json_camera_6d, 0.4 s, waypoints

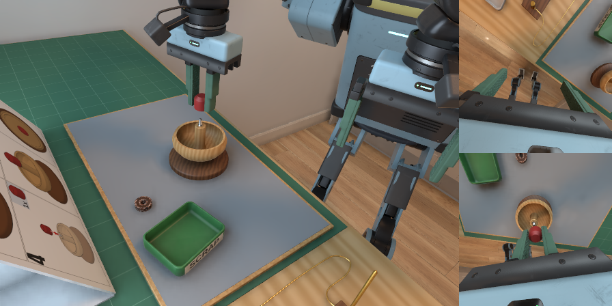R -48 -91 561, -9 78 63, -84 -40 37, 25. L 210 0 430, -9 77 63, -86 -38 35, 110. Base. Camera 426, 9 -77 -63
{"right": {"position": [-0.048, -0.091, 0.561], "rotation": [-0.536, 0.492, -0.686, -0.839, -0.397, 0.372], "gripper": 0.025}, "left": {"position": [0.210, 0.000, 0.430], "rotation": [-0.506, 0.508, -0.698, -0.858, -0.378, 0.347], "gripper": 0.110}, "base": [0.000, 0.000, 0.000]}

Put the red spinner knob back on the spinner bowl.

{"right": {"position": [-0.049, -0.080, 0.562], "rotation": [-0.529, 0.495, -0.689, -0.844, -0.392, 0.366], "gripper": 0.000}, "left": {"position": [0.210, -0.001, 0.430], "rotation": [-0.506, 0.507, -0.698, -0.858, -0.379, 0.347], "gripper": 0.110}, "base": [0.000, 0.000, 0.000]}
